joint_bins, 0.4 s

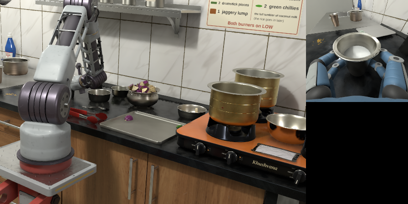R joints -24 43 108 117 54 -63, 863 440 60, 27 90 -34, 96 -28 0, 67, tips 18 -41 147, 18 42 147, -18 38 146, -18 -38 147. Torso joints 336. Camera -476 -845 509, 83 49 -27, 53 -85 6

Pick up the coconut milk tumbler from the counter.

128 125 128 126 127 131 98 128 139 127 128 109 126 128 113 125 128 143 124 128
